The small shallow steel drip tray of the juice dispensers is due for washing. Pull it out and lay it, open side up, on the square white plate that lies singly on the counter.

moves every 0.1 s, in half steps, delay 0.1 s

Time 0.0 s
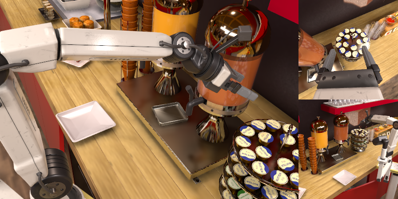C538 R564597390587550506511493401068

hold
R497506504506504501500
R491516509515510504500
R480532519525518509500
R471546526536526512500
R465554530544532513500
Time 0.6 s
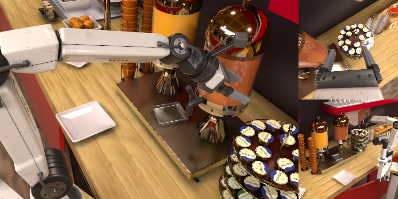C538 R561602392585553505502507400068

R464558533548536512500
R460560533548538512500
R458562535548538512500
R456562536550540512460
R456562536550540510460
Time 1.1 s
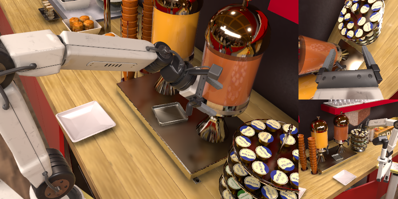C538 R551617401580560502468545416067

R456562538550542510470
R454564540550542512500
R452564540550544512500
R453564542552544510500
R455566544552544510500
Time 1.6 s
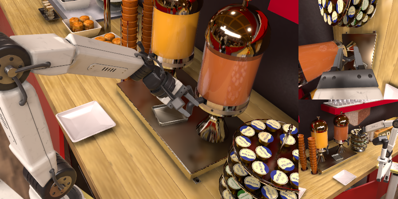C538 R538634411574567501439568460028

R457566545550544512500
R460564549550544512500
R462564553550544512500
R464564555550546512500
R469562558550546512500
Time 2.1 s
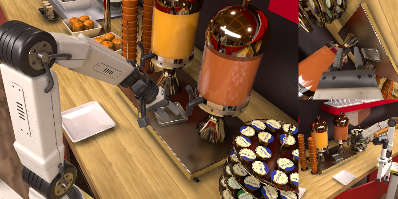C538 R528651424568573504428566519028

R475562561550544512500
R482560567550544512500
R490560570550546514500
R501560572550546514500
R509560573550544512500
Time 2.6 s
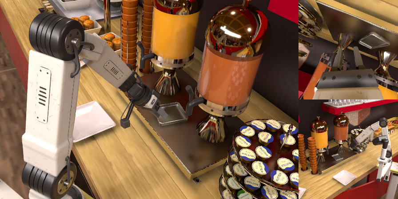C538 R523667441562577511441538571028

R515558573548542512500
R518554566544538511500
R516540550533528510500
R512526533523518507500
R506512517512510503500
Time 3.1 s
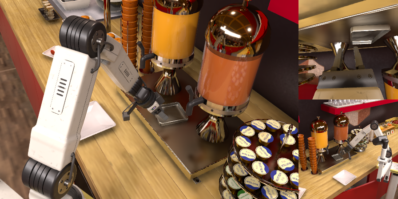C538 R527681458559578520466501594028

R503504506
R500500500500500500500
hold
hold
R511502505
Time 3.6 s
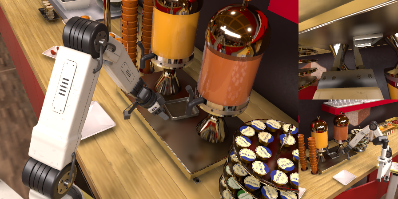C538 R527681459560578520468500595028

R526508515
R550514528500498498500
R572520542500496498500
R580528547502496498500
R576536543
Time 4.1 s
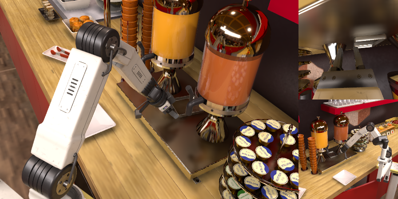C538 R539685466560577521466500594028

R558538529
R538532518
R519520508
hold
hold
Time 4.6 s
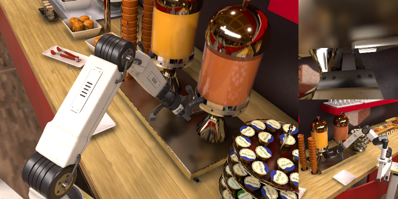C538 R550693471560577522466500594028

R500498500500500500473
hold
hold
hold
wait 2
R496486498
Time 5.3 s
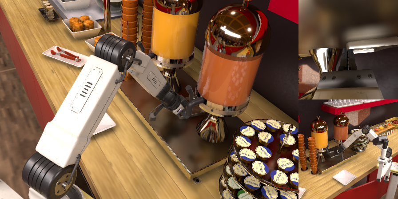C538 R550692471560577522466500594002

R487472495
R464472486
R443482477
R443490477
R457494481
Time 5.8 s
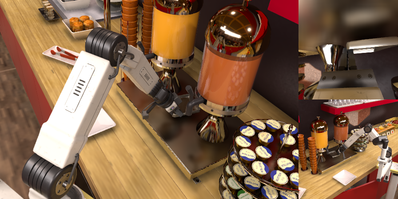C538 R541687468560577522466500594002

R477498491
R492498497
hold
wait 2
R482498500
R460494499500498500500
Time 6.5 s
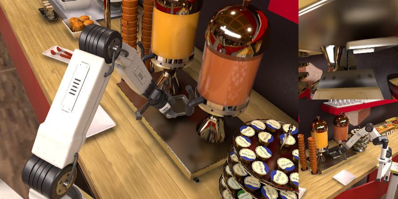C538 R537687466560577522466500594002

R433492498500494500500
R413492496500492500500
R397496496500492500500
R391498495500492500500
R388502493502490500500
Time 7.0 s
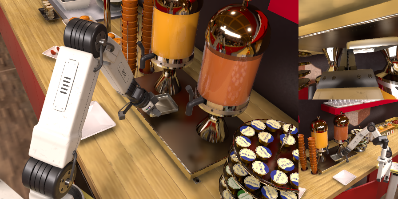C538 R519686465559577524462500592002

R388504491502490500500
R388508491500490500500
R390510491500488500500
R390514489500488500500
R390518489500488500500
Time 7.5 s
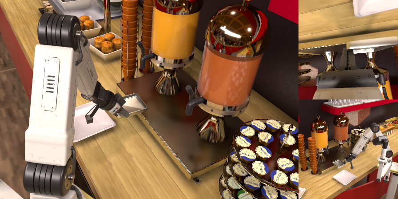C538 R487687463557576531452500588002

R394524491500488500500
R400530492500490502500
R416534492500492502500
R439534493500492500500
R467534496
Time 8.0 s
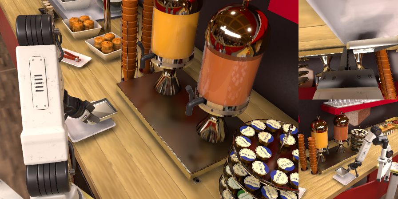C538 R463694460553577535445500583002

R488530499
R496524500
R498522500
R500520498
hold
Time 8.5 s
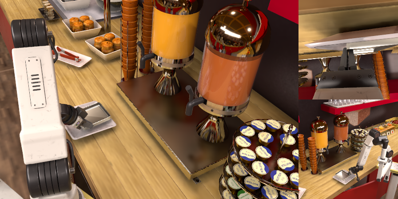C538 R458699460555574538443500582002

hold
hold
R502506498493500511500
R500498498
R498492496493500509500
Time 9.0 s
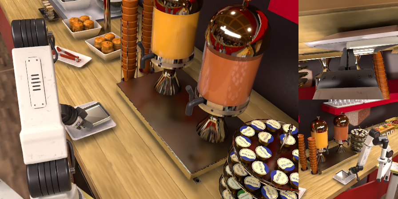C538 R458699460554575538443500582002

R493488493
R486492488
R478496485
R476506483
R480514486
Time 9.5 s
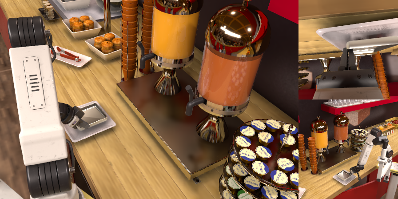C538 R455698457552578536443500582002

R489518491
R496516498
R498510500
hold
R500500500
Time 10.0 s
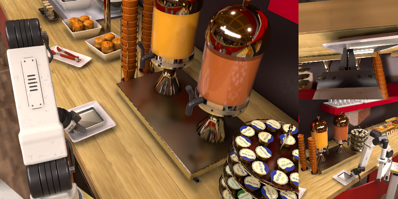C538 R452702456552578536443500582002

hold
hold
R500500500500500500510
R500500500500500500508
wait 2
R500492500
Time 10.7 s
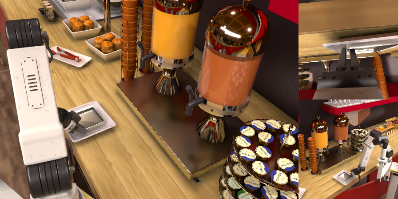C538 R453702456552578536443500582010

R498478498
R493460495
R485440490
R480430486500500500540
R478428485500500500540
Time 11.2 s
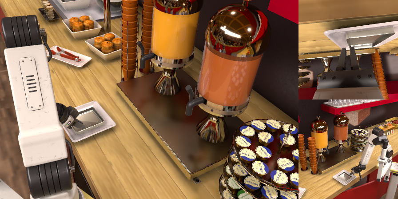C538 R451694455552578536443500582010

R480438486500500500540
R485456490500500500532
R491474493
hold
hold
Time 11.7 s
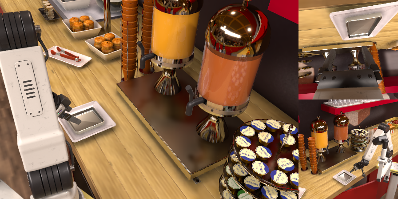C538 R446680452552578536443500582068

hold
hold
hold
hold
hold
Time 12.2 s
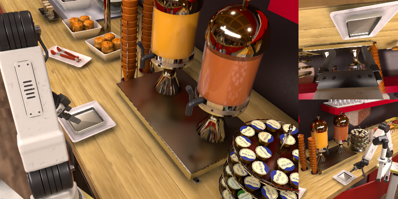C538 R446679451552578536443500582068

hold
hold
hold
hold
hold
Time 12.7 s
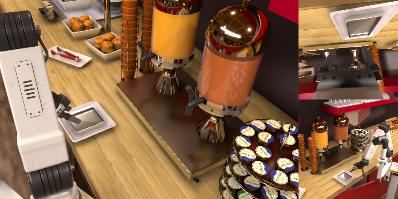C538 R446679451552578536443500582068

done
